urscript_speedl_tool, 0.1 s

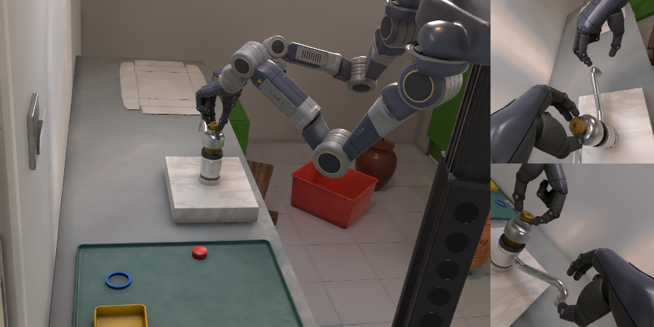R 2 683 1652, -29 94 -18, -80 -34 -49, 46, tips 15 17 124, 24 77 125, 7 77 125, -10 40 66, -21 39 60. L -3 657 1480, 0 100 -1, 66 -1 -75, 27, tips 14 -26 124, 24 -68 125, 6 -68 125, -10 -41 62, -22 -41 56. Base. Camera 884, 5 46 89, 99 -11 0

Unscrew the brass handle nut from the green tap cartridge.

speedl(in_tool([0.000, 0.000, 0.000, 0.00, 0.00, 0.00]), a=5) # right
rq_move(133) # right
set_thumb([0.000, 0.000, 0.000]) # right
set_index([0.000, 0.000, 0.000]) # right
set_middle([0.000, 0.000, 0.000]) # right
set_ring([0.000, 0.000, 0.000]) # right
set_little([0.000, 0.000, 0.000]) # right
speedl(in_tool([0.000, 0.000, 0.000, -0.01, 0.03, 2.21]), a=5) # left
rq_move(183) # left
set_thumb([0.000, 0.000, 0.000]) # left
set_index([0.000, 0.000, 0.000]) # left
set_middle([0.000, 0.000, 0.000]) # left
set_ring([0.000, 0.001, 0.016]) # left
set_little([0.000, 0.000, 0.000]) # left
set_base([0.000, 0.000, 0.00])
